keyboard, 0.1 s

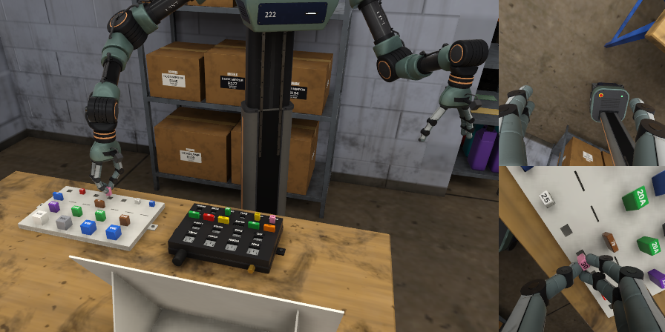R -414 637 1017, -8 99 -8, -65 -11 -75, 0, tips 0 -9 145, 12 13 148, -12 3 144. L 577 474 1058, 0 100 0, -97 0 -24, 126, tips 0 75 145, 12 -74 147, -12 -74 147. Base. Camera 678, 1 48 87, 100 -1 0

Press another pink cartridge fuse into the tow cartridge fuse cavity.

R> r1 middle 0 -1 0
